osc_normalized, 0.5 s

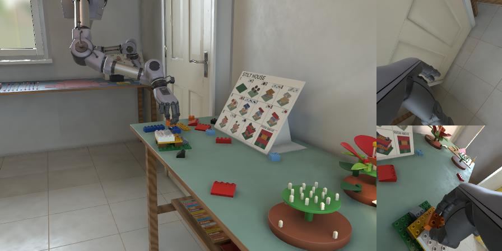R 395 -584 98, 1 1 -100, 43 -90 0, 25, tips 15 26 124, 22 66 125, 5 66 125, -12 42 56, -28 39 51. L 218 358 152, -47 26 -85, -88 -3 48, 96, tips 15 12 123, 26 -105 124, 5 -106 125, -16 -106 122, -39 -101 104. Base. Camera 297 -1880 428, 12 96 -26, 99 -13 0

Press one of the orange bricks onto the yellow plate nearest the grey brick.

[0.127, -0.276, -0.038, -0.002, -0.001, -0.463, 0.78, 0.000, 0.000, 0.000, 0.000, 0.000, 0.000, 0.000, 0.000, 0.000, 0.000, 0.000, 0.000, 0.000, 0.000, 0.000, 0.000, 0.000, 0.000, 0.000, 0.000, 0.000, -1.00, 0.000, 0.000, 0.000, 0.000, 0.000, 0.000, 0.000, 0.000, 0.000, 0.000, 0.000, 0.000, 0.000, 0.000, 0.000, 0.000, 0.000, 0.000]
